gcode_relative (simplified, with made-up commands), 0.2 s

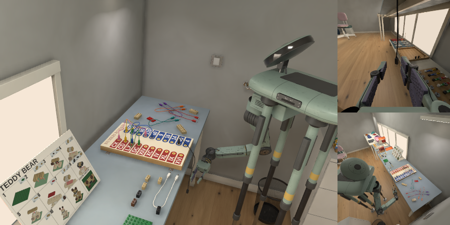R 396 254 533, -35 90 -27, 93 37 0, 36. Base. Camera -531 1322 1749, 67 -57 -47, -62 -78 7

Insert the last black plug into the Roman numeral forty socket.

G91 G1 X-4.7 Y30.8 Z-16.3 A0.6 B0.1 C-2.2 S32.3
